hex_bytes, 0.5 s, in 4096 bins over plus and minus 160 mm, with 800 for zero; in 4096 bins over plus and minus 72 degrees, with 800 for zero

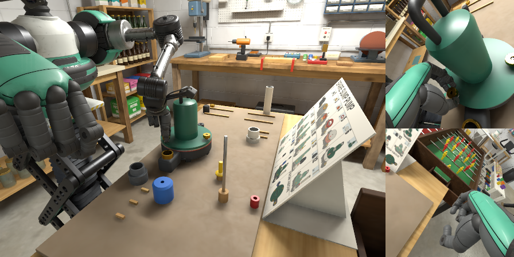R -147 130 203, 0 100 1, 94 0 -34, 14, tips 18 26 107, 17 68 108, 7 43 74, -10 41 66, -22 39 60. L -99 339 655, 2 100 1, 11 1 -99, 18, tips 17 -29 125, 24 -63 125, 5 -63 125, -10 -43 56, -22 -42 51. Base. Camera 1254, -1 43 90, 100 3 0

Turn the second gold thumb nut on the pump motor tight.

800800800800800800D9C800800800800800800800800800800800800800800800800800800800800800B9F7EF82E8048047C38027FF7C38048018168387F980181A800800800
